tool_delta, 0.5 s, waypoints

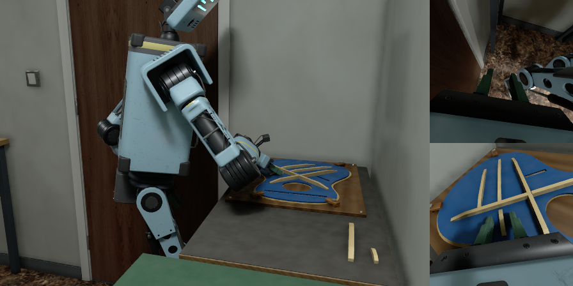R 240 474 1465, 74 58 35, 43 -1 -90, 36. L -177 732 1749, 62 76 -18, -28 1 -96, 36. Base. Camera 1360, 0 24 97, 100 0 0

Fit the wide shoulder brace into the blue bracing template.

R519503487499499501501 L500500500 B500500500
